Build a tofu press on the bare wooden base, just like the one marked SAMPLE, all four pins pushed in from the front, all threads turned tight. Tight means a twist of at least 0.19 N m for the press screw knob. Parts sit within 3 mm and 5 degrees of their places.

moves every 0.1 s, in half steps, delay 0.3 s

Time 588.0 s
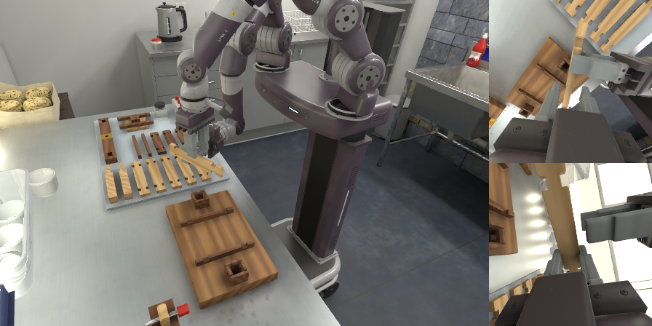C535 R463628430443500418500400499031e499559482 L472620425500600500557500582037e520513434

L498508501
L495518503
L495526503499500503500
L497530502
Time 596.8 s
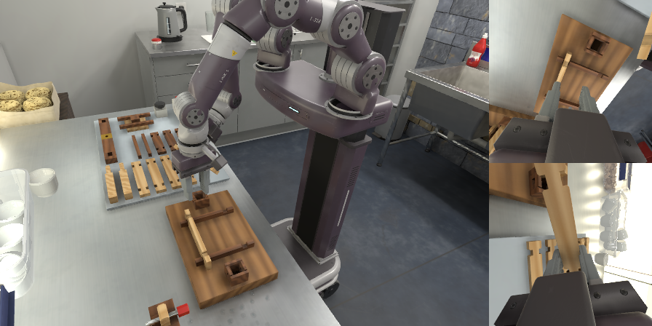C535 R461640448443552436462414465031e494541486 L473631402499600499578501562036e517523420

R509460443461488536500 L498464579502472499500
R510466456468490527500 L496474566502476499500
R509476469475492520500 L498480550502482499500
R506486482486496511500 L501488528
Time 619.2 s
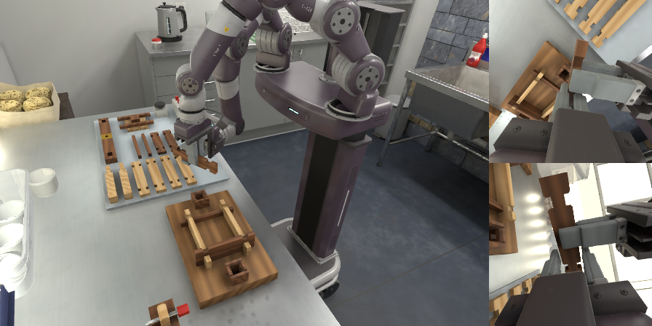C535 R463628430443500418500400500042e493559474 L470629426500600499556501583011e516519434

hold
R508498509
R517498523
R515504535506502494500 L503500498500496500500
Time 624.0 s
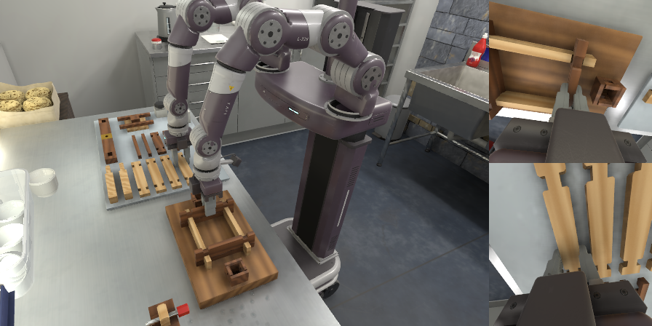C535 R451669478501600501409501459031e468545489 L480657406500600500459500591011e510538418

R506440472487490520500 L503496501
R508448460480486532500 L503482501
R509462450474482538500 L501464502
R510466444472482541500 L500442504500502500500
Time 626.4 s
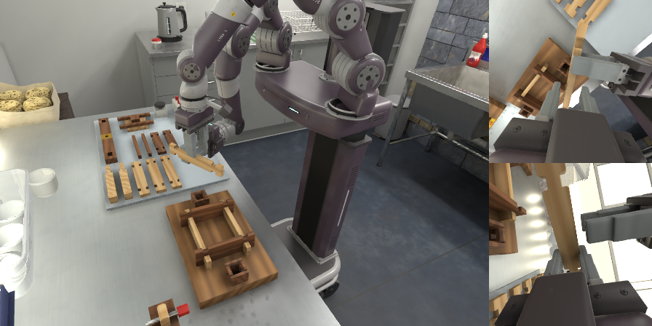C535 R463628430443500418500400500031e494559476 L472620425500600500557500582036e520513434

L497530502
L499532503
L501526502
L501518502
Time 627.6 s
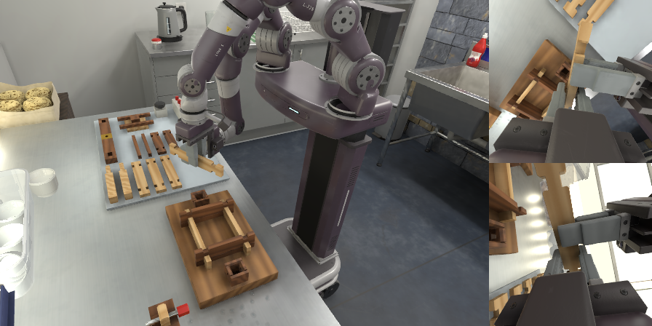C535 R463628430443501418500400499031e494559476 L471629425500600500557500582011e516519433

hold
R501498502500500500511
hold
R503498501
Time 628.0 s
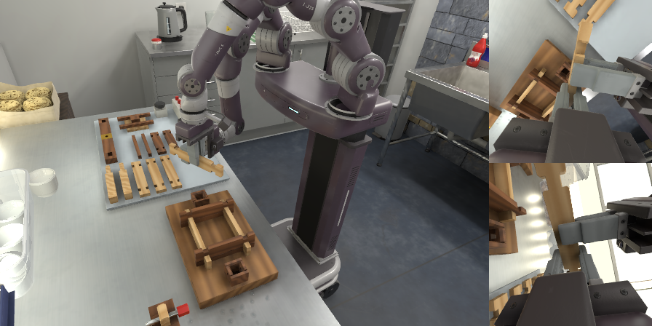C535 R463628430443500418500400500031e494559476 L471629425499600500557500582011e516519433

R503498501498500501500
hold
hold
R508498509
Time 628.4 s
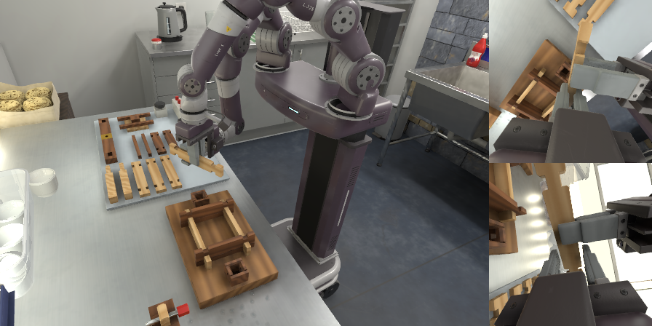C535 R463628431443500418500400500042e494559476 L471629425500600500557500582011e516519433

R517498523
R513504536507502493500 L501500494500502500500
R497516544520508483500 L504502483498506501500
R481524545531512474500 L504506469498510501500
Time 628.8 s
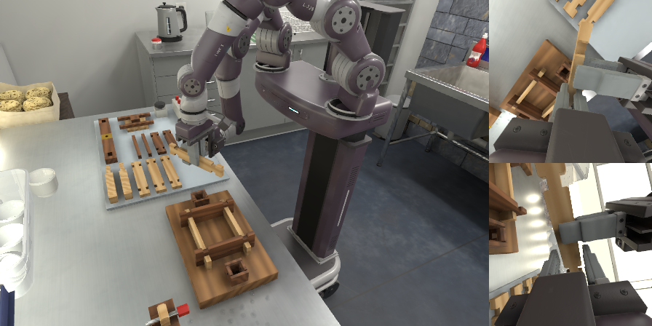C535 R464628433443500418500400500042e494559476 L471629425500600500557500582011e516519433

R470528542535514469500 L506508456500516500500
R466528540537516465500 L505510447500518500500
R466528540536516463500 L506510445500520500500
R469528541535516462500 L506510445498520501500
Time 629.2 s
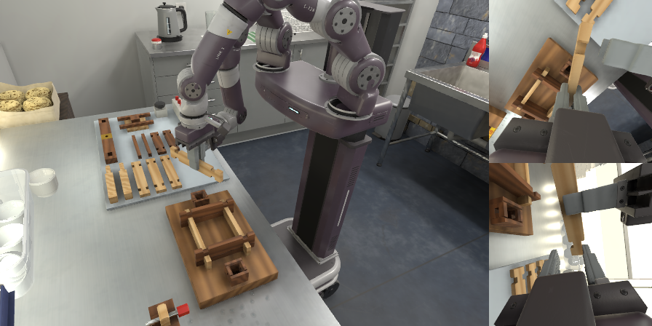C535 R461633442440526425482404481042e491549480 L472630419500600500563500577011e516520430

R470526542535516462500 L506510445498520501500
R471524544535516462500 L507510446498520501500
R471524544532518461500 L507510446498520501500
R473524543532518461500 L507510446500520500500
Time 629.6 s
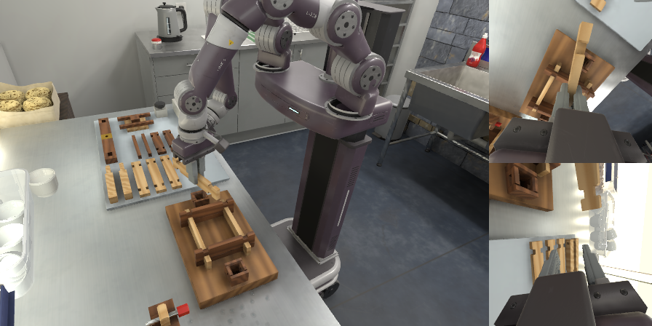C535 R454639451444560443454420461042e488535486 L473633407500600500574500567011e516523422

R473524543532516461500 L507510446500520500500
R474522542531516459500 L507510446498520501500
R474520542528518459500 L504510446498520501500
R475520544528518459500 L505514452500518500500
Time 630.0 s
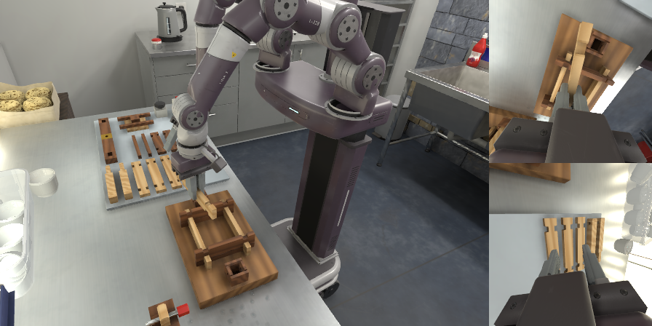C535 R447645460460586467429448452042e483528490 L474635395500600501584500555011e516527415

R476522545527518457500e449522501 L506522464500516500500e500514486
R480532540523514462500 L502528477498510501500e494528483
R486556530520510471500 L501532490
R493564519513506483500 L502530499
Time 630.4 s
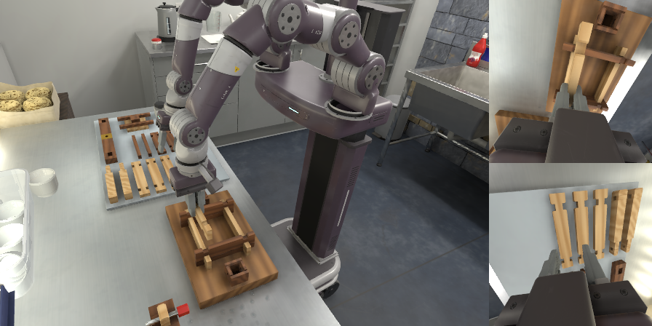C535 R442650469486599491412484456042e475529491 L475639384500600501590500543011e516531408

R498552508 L503520501
R502532503 L504512502
R504512502
hold
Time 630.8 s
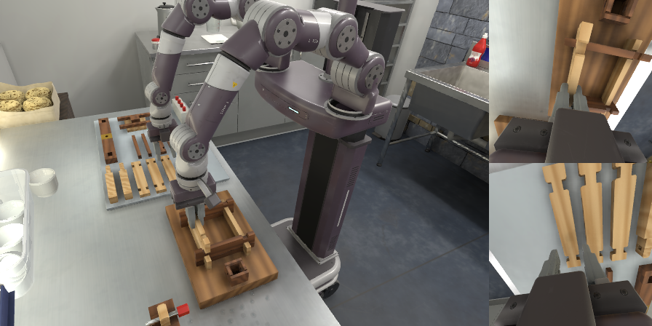C535 R439662473501600501409501460042e467542490 L474646383500600500591500541011e514536407

hold
hold
hold
R502504499 L501502502500502500500
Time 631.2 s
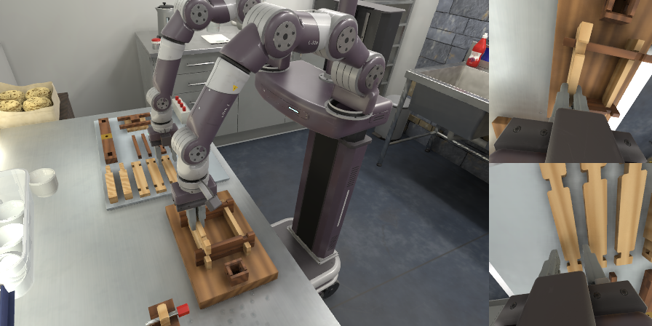C535 R439664473501600501409501459042e467544490 L475646383499600500591500541011e514537407

R502512499 L502508503497502499500
R502520499 L504514502
R500524500 L503516501
R501520502 L500518500
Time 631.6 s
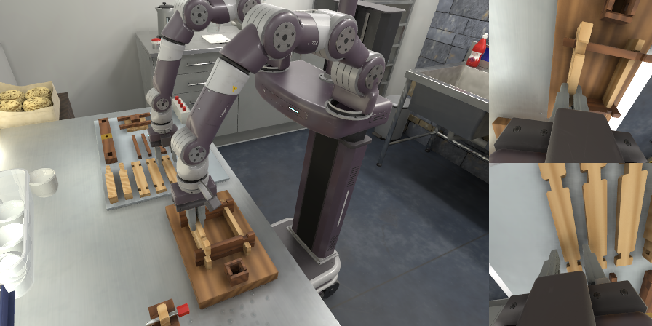C535 R439665473501600501409501459042e466545489 L475648383500600499591500541011e514538407

R503512501 L501518502
R503506501 L503512501
L504508502
L503504501
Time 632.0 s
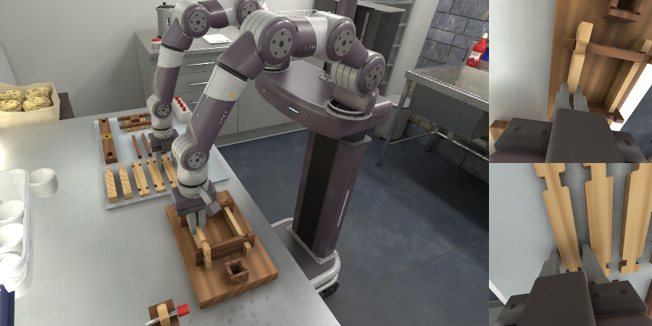C535 R439669473501600501409501459042e466549489 L474652383500600499591500541011e513541407

hold
R501502502501502502500
R501502502501502502460
R503502501500500500460
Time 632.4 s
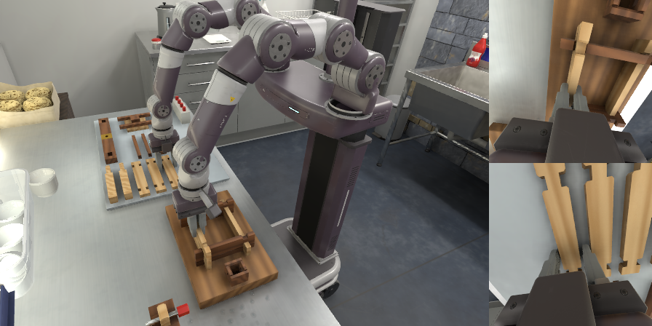C535 R439669473501600501409501459042e465549489 L475653383500600499591500541011e513542406

R500502500500500500462
hold
hold
hold
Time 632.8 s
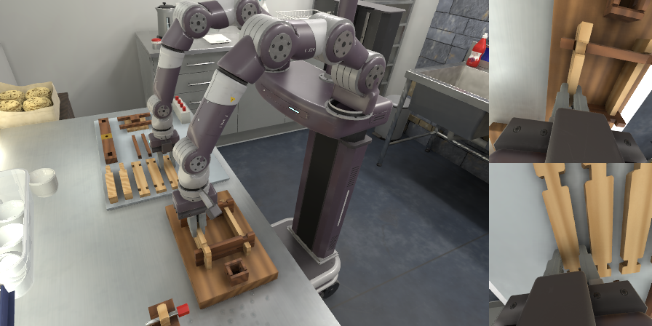C535 R439669473501600501408501460031e466549489 L475653383500600499591501540011e513542406

R501484502 L501500502500500500525
R502464499499498503500
R507444489493494511500
R516438476485492521500 L503494501
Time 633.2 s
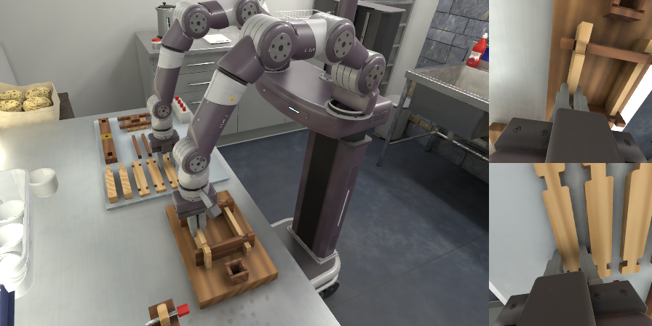C535 R439668473501600501408501460031e466548489 L475653383500600499591500541013e513542406

R520448464480488532500 L503482501
R522460456475484539500e534460486 L503468501e502494503
R524466452472482541500 L501452502
R523466450470482542500 L499436506500498500500
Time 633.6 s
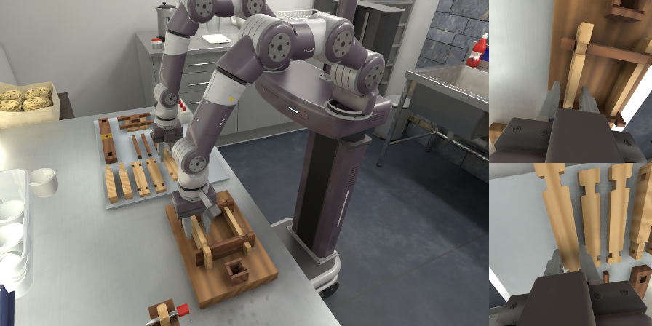C535 R441657468485599491412483455031e473536489 L475652383500600499591501541036e513541406

R525466449469482541500 L502434522500492500500
R526464451469482541500 L500436538500486500500
R525464454467482542500 L497446556500480500500
R527462453467482542500 L496454569502474499500
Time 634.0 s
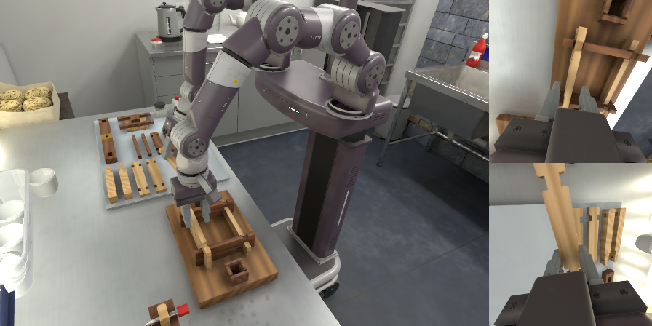C535 R446650457459585467429448452031e480532485 L475640385500600499590501543036e516532410

R527462453466482540500 L496458573502474499500
R529462451465484538500 L496458573500474500500
R531460452462484538500 L497460578500472500500
R532458454461484539500 L498466579502472499500
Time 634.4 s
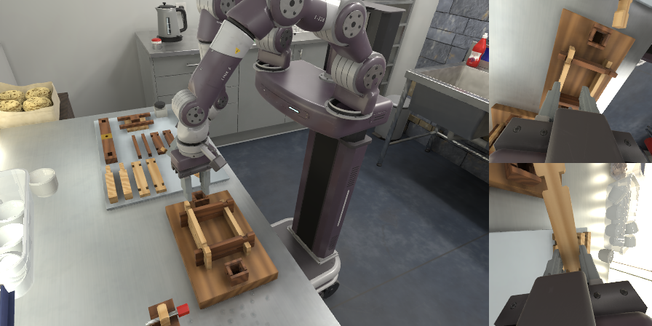C535 R452642447443559443455420461031e485538481 L474629398500600499582501558036e518522419

R534458456461484539500 L498472579502472499500
R532460457461484536500 L498478579502472499500
R527468467469488529500 L496484566502476499500
R521478477478492521500 L497490549502482499500
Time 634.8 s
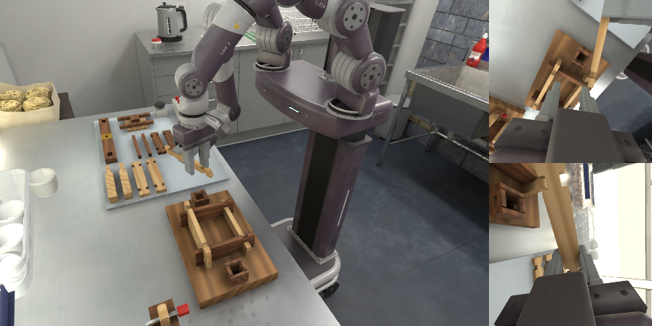C535 R459633437439524424484403483031e489551476 L473622415500600499568501573036e520516429

R511488488487496510500 L500494526
R504494495495498503500 L502498511
L502500503501500502500
hold
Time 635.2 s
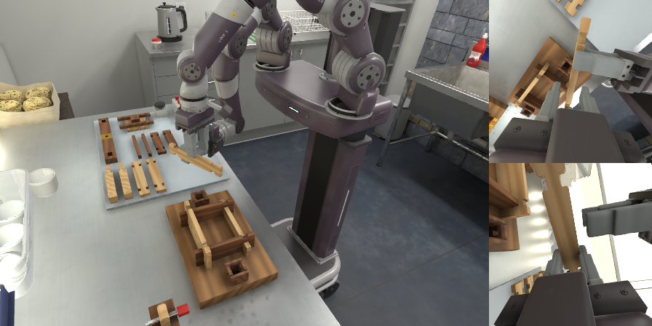C535 R463628431443501418500400500031e492559473 L472620425501600499558500582036e521514434

hold
L497508502
L494520501500498500500
L494530501
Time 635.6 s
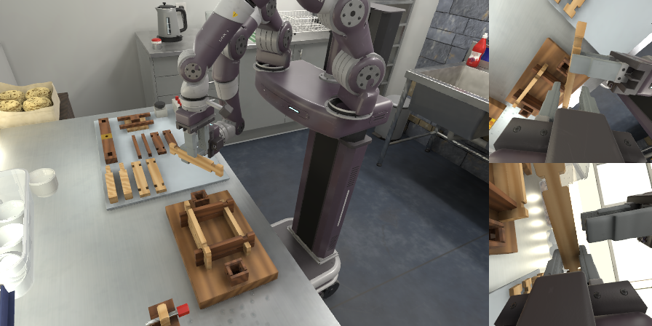C535 R463628431443500418500400500031e492560473 L472620425500600500558500582036e521514434

L498532501
L501528502
L503518501
L503508501
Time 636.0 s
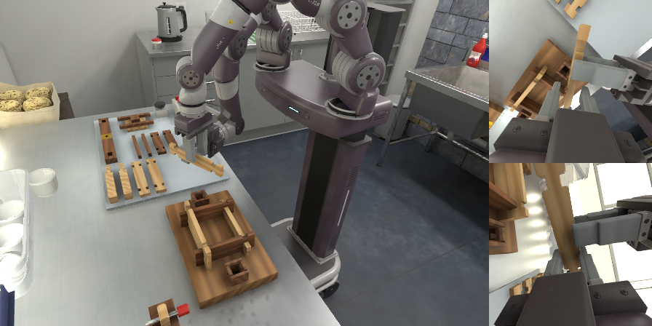C535 R463628431443500418500400500031e492560473 L471626425500600500557500582036e518518434

hold
L501498502
L501498502501500502464
hold
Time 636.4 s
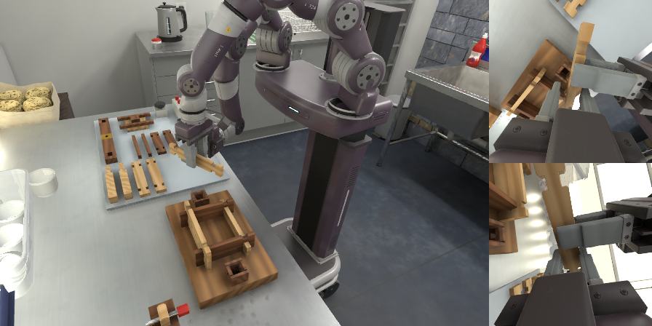C535 R463628431443500418500400500031e492560473 L471629425500600500557500582036e516520434

hold
hold
hold
hold
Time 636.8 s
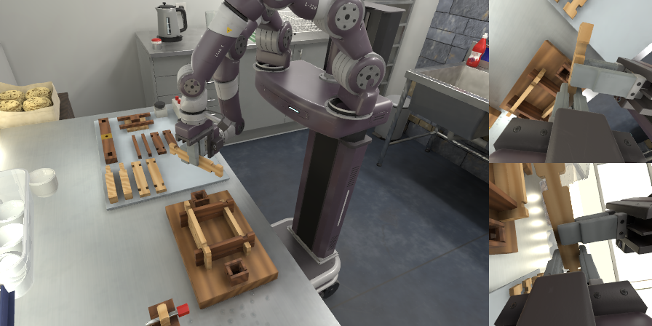C535 R463628431443500418500400500031e492559473 L471629425499600500557500582011e517520434

R502498503498500501511
hold
hold
hold
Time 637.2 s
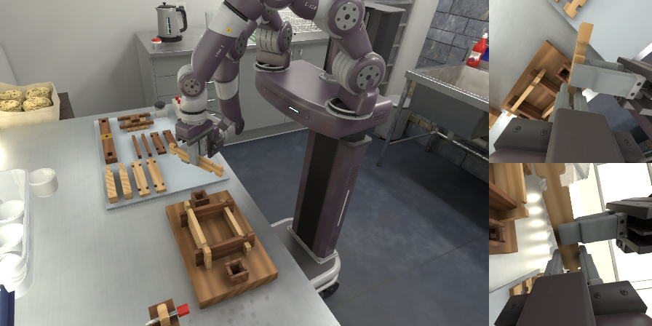C535 R463628431443500418500400500036e492560473 L471629426499600500557500582011e517519434

hold
hold
R507498507
R518498522
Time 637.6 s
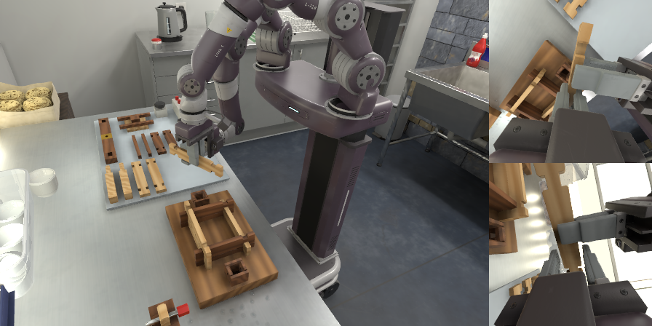C535 R463628431443500418500400500042e492560473 L471629425499600500557500582011e517520434

R512506546510506496500 L505498497498502501500
R493514572524514490500 L514502489498508501500
R473522590536520482500 L524504478500514500500
R460526595543522478500 L531508467500518500500
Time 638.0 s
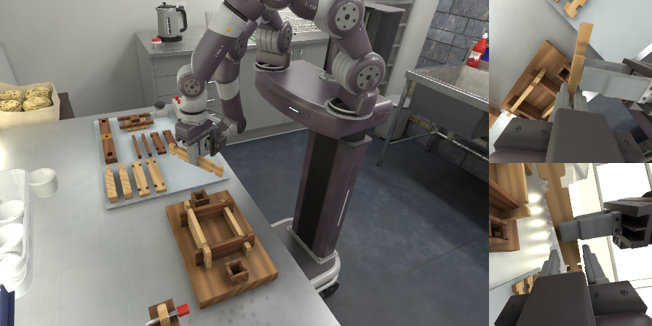C535 R465628436442503419499400497042e492559474 L471629425499600500557501582011e517519434

R455528594543524475500 L537510461500520500500
R455528594541526472500 L536510459500520500500
R457526597542526469500 L538510460499522498500
R459526601540526466500 L538510460499522498500
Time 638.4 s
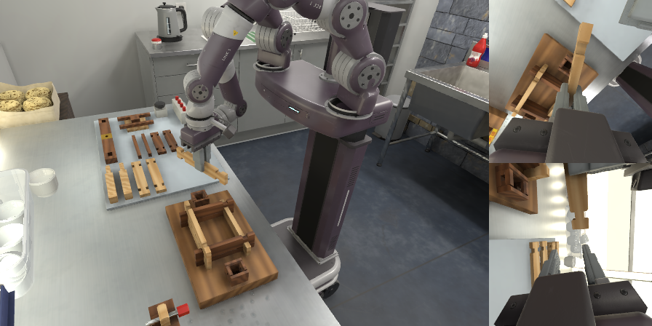C535 R457634455433534434482406470042e485547483 L477631418499600500567501574011e519519429

R459526601536526463500 L538510460500520500500
R460526603534524460500 L537510458498520501500
R463524603532524457500 L537510458498520501500
R465522602529524456500 L538510460500520500500
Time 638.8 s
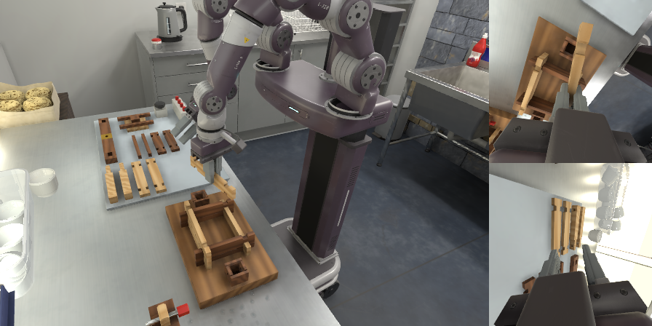C535 R448640476436565460454425452042e478534495 L485633409499600501578500562011e522519423

R466522601525522454500e490478532 L538510460499520498500e506500468
R466520601521522451500 L538510460499518498500
R471516589515518455500 L529510468498514501500
R480510567510512468500 L519512481498508501500
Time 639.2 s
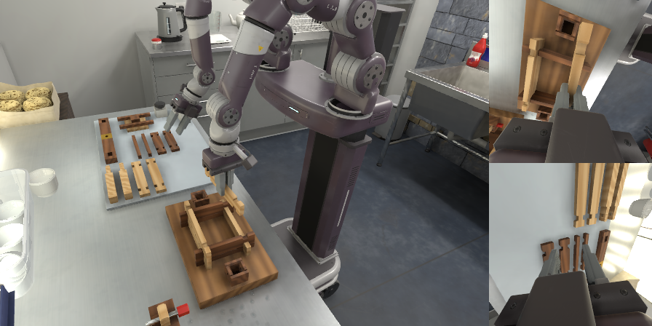C535 R440646497457589486426456449042e473525509 L493636400500600500587500550011e524519417

R486506549508510476500 L511512488499506498500
R485504545505508478500 L509512492
R485506545503508479500 L509510492500502500500
R488524545503508479500 L508516495
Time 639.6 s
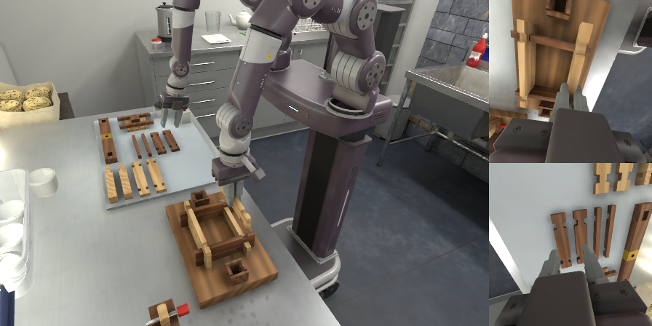C535 R435649512481598497413481455042e468526517 L497639395500600500591500542011e525520412

R490552544505506478500 L505524497500502500500
R492562533504504483500 L502526499
R495552515 L500522500
R502532503 L503512501
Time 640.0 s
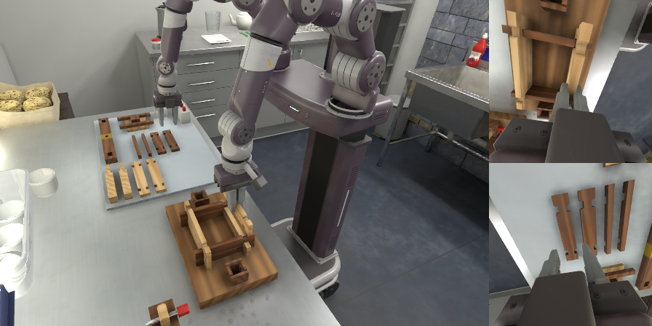C535 R432655521497600500409498459042e461533523 L499643394500600500591500541011e524523410

R504512500
hold
L503498501
hold
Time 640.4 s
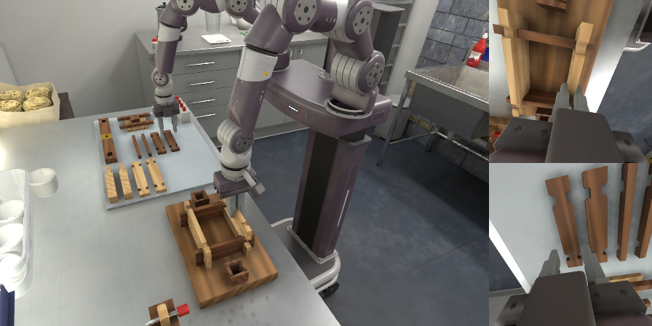C535 R431663523501600501408501460042e458541524 L498647394500600500591500541011e523526410

hold
R499504498 L502504499499500503500
R498510497 L502510499
R500518496 L502514499498500501500
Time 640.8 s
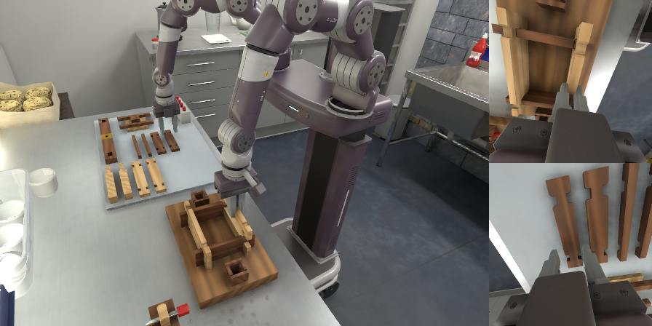C535 R431663523500600501408501460042e458541524 L498647394500600500591500541011e523526410

R501524497499500498500 L502518499
R502522499 L500518500
R503516501 L501518502
L503514501
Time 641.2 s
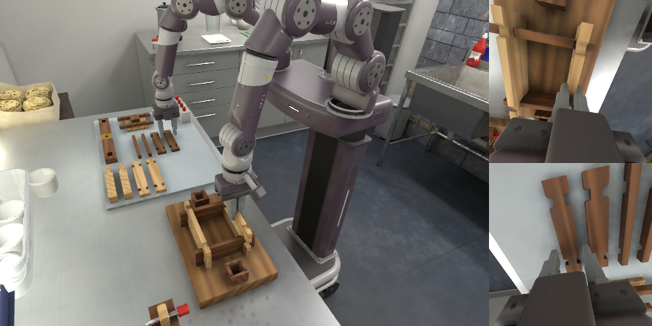C535 R431667522501600501408501460042e457545524 L498650393499600499591501541011e522529409

R503502501 L504510500
hold
hold
L500500500
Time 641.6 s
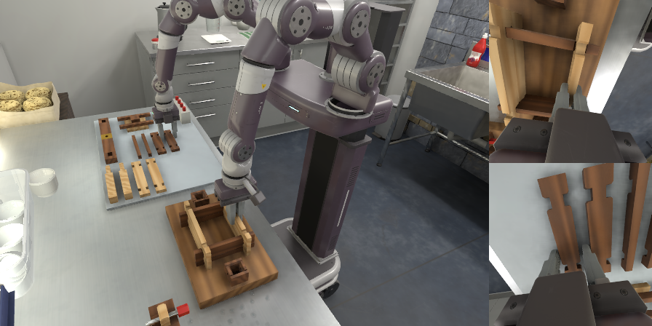C535 R431669522501600500408501460042e456547524 L498653393499600499591501541011e521531408

R502502499501500502460
R502502499501500502460
R500502500500500500469
hold
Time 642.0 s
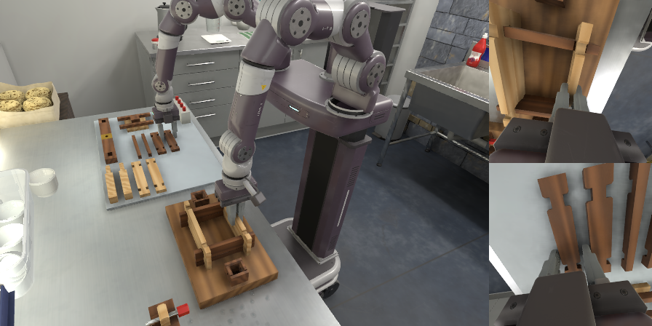C535 R431669522501600500408501460031e456547524 L498653393500600499591501541011e520532408

hold
hold
hold
hold
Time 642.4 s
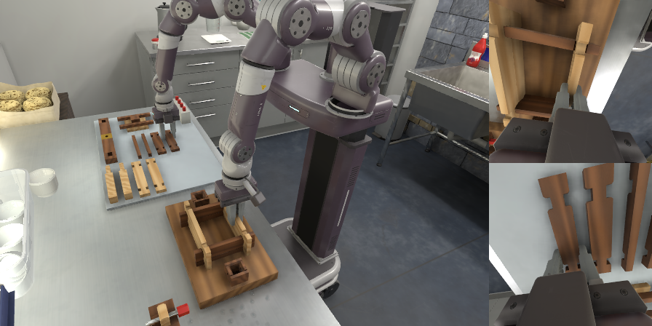C535 R431669522501600500408501460031e456547524 L498653393499600499591501541011e520532408

R502482499 L501500502501500502525
R504462495499500503500
R510444475499496513500
R518438449497492525500 L504496500500500500500
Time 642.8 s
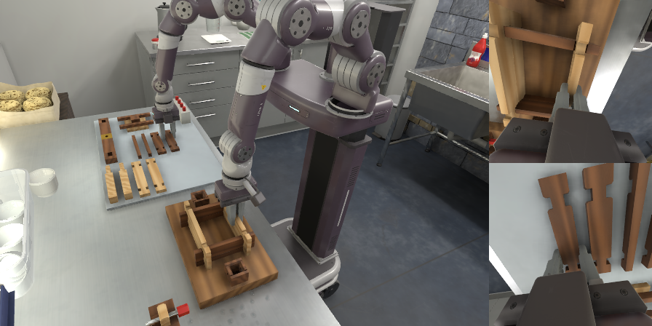C535 R431668522501600500408501460031e456546523 L498653393499600499591501541013e521531408

R520450433495488534500 L504488500
R522466425493486538500 L502478499
R524474417489484540500 L500468500
R530472404484480543500 L499450503
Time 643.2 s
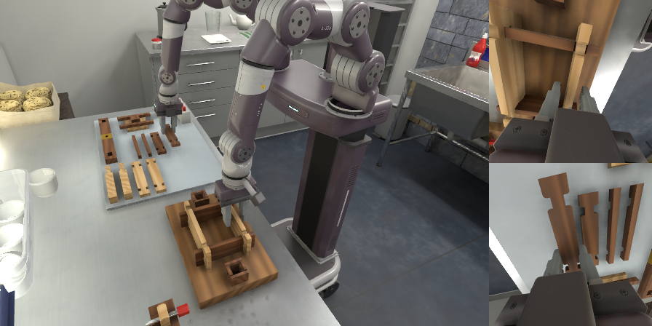C535 R433657513484599498412484455031e463533518 L498653393499600499591501541036e521531408

R531466396479478546500 L495438508500498500500
R534462392473478547500 L487434520500492500500
R537464392469476545500 L475440532500484500500
R537464392467476542500 L465448546502478499500
